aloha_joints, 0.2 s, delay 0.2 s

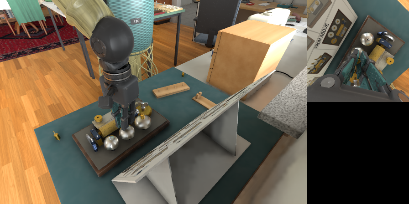R joints 136 28 20 105 -50 -47 94, 739 -278 117, 0 -1 -100, -87 -49 0, 7. Torso joints 576. Base. Camera 1069 -358 470, -67 35 -65, 47 88 -1
[2.381, 0.492, 0.343, 1.825, -0.867, -0.828, 1.649, 0.07, 0.576, 0.000, 0.000, 0.000]

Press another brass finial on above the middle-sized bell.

[2.370, 0.487, 0.340, 1.822, -0.868, -0.817, 1.650, 0.00, 0.576, 0.000, 0.000, 0.000]
